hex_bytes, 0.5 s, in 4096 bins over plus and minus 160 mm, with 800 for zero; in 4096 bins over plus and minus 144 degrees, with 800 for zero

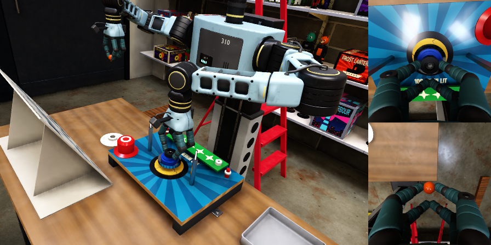R -264 313 1081, 0 100 0, -68 0 73, 16, tips 19 -17 131, 19 15 131, -19 6 128, -19 -6 128. L 19 431 603, 0 100 0, -65 1 76, 26, tips 19 21 130, 19 -21 130, -19 -5 126, -19 5 125. Base. Camera 534, 5 49 87, 99 -10 0

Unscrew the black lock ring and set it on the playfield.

800800800800800800FF78008008008008008018008008008008008008738CF7FC7FE8004B8E61800800800800800800800800800800800800800800800
